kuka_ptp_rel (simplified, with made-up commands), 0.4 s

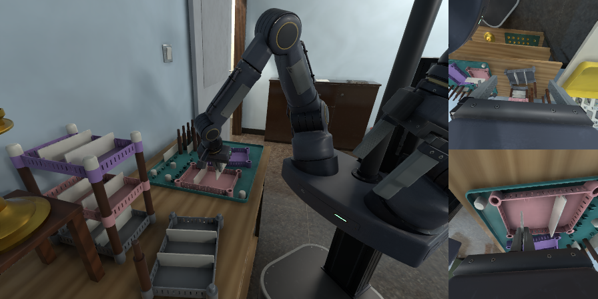R joints -29 46 -49 108 -10 50 133, 367 -323 856, -32 -30 -90, 70 -72 -1, 3. L joints -10 -14 6 118 -6 60 -29, 337 157 1103, 29 -29 -91, 71 70 0, 110. Torso joints 499. Base. Camera 683 299 1273, -43 -79 -43, -88 48 0

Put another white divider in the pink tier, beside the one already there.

R: PTP_REL {A1 2.37, A2 2.56, A3 1.27, A4 -2.80, A5 1.04, A6 -0.32, A7 -0.63}
R: GRIP(0.0)
L: PTP_REL {A1 -0.01, A2 -0.07, A3 0.02, A4 0.04, A5 0.00, A6 0.02, A7 0.02}
